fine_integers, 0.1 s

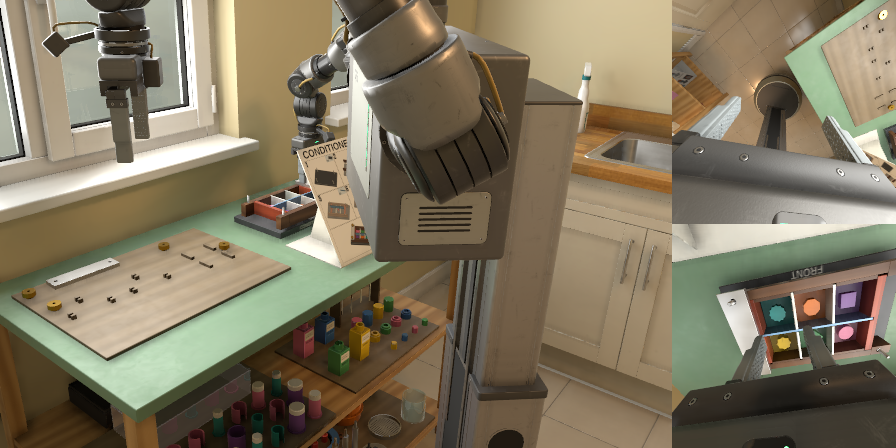R 161 -824 113, 0 0 -100, 67 75 0, 50. L 455 34 452, 0 0 -100, 0 -100 0, 110. Base. Camera 261 920 693, -9 -92 -38, -100 9 2
16113,-82400,11297,11194,29350,19,5031,45514,3419,45191,-31408,-3,2,11000,0,0,0

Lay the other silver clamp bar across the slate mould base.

20699,-78845,11762,10552,29589,24,5031,45587,3406,45167,-31414,-2,7,11000,-6,-2,5
